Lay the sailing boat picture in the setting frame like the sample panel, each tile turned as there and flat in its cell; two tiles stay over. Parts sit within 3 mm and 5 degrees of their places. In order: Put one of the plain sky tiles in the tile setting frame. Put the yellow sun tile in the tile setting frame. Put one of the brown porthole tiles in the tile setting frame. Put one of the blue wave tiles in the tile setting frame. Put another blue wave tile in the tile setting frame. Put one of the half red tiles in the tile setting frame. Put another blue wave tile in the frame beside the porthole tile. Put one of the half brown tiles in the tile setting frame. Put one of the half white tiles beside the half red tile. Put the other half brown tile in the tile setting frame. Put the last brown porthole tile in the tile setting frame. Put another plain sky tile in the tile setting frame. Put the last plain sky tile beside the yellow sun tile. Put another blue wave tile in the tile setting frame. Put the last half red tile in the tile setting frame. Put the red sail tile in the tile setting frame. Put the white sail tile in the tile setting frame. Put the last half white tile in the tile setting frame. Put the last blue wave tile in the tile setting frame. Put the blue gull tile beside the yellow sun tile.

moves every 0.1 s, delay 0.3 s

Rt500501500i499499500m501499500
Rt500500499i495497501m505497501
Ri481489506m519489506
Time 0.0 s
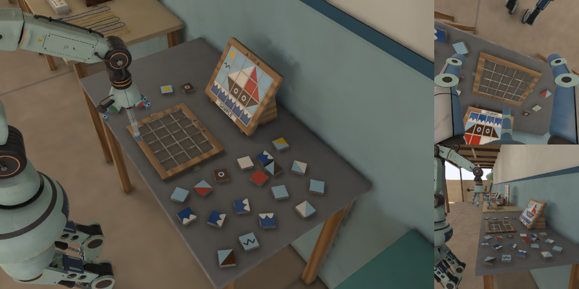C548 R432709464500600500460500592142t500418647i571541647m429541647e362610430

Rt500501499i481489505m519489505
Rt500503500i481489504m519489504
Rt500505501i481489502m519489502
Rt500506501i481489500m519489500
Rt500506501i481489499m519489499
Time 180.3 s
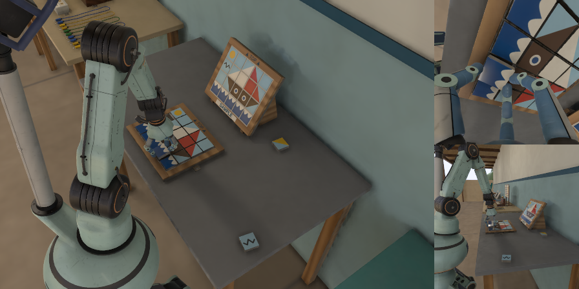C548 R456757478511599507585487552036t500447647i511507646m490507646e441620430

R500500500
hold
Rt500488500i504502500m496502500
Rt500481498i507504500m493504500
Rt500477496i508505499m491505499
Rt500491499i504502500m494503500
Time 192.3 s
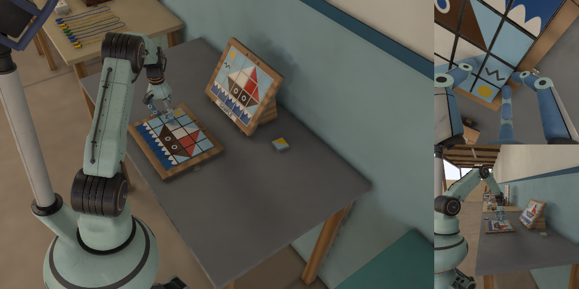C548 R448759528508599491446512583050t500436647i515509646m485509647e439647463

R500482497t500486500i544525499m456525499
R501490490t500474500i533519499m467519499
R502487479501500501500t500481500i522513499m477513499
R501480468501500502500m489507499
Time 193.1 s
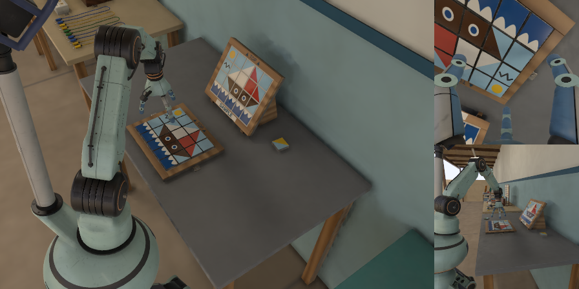C548 R448747518507600493446509583142t500419647i571541647m429541647e439636454

R501470453501500503500
R501471454501500502500
R501473458501500502500
R500477465501500502500
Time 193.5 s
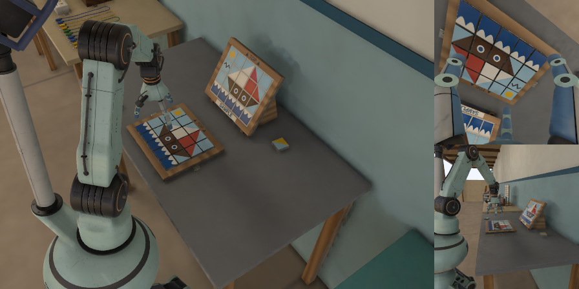C548 R449733497503600497445504583142t500417647i571541647m429541647e438621433

R500486478
R500493489499500501500
hold
hold
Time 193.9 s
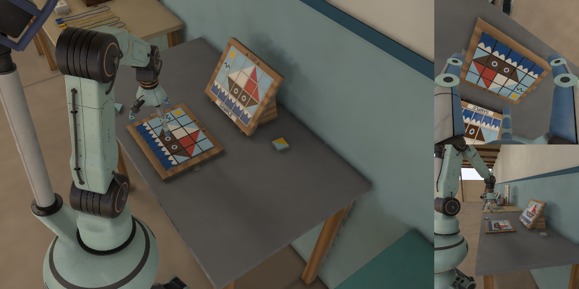C548 R449723480501600501445500584142t500418647i571541647m429541647e436612411

hold
hold
hold
hold
hold
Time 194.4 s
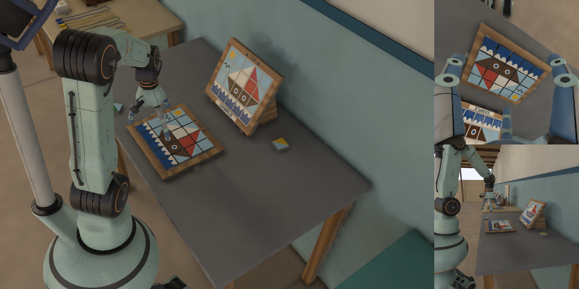C548 R449722479500600500445500583142t500418647i571541647m429541647e435612408

R500500499
hold
hold
hold
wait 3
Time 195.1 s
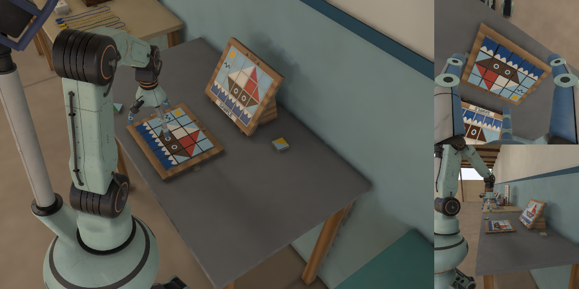C548 R449722478500600500445500584142t500418647i571541647m429541647e435612407

hold
hold
hold
hold
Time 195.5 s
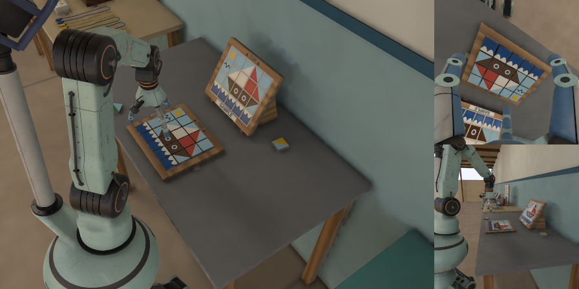C548 R449722478500600500445500584142t500418647i571541647m429541647e435612407

done
